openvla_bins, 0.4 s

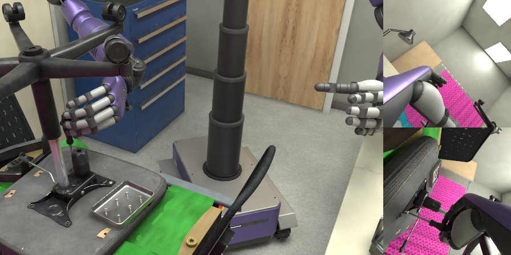R -386 -8 1341, -84 41 -36, 51 36 -78, 27, tips 26 55 217, 37 106 219, 8 110 219, -21 105 212, -48 107 191. L 411 -93 1187, -99 -5 -16, -14 -30 94, 168, tips 26 18 216, 37 -182 218, 7 -183 219, -22 -184 213, -49 -181 180. Camera 1605, 2 -86 -52

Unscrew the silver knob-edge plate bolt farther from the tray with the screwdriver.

128 132 130 128 128 128 18 128 128 128 128 128 128 128 128 128 128 128 128 128 128 128 128 128 128 128 128 128 255 128 128 128 128 128 128 128 128 128 128 128 128 128 128 128
